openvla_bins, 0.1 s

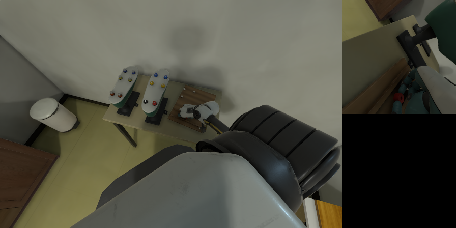R 95 15 875, 5 19 98, -99 -12 7, 6, tips 18 31 106, 18 61 108, 7 44 65, -10 41 58, -21 40 53. Base. Head -33 61. Camera 785, 0 -48 -88

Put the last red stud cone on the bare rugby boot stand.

125 124 120 128 126 125 8 128 128 128 128 128 128 128 129 127 128 128 127 128 128 128 128 128 128 128 128
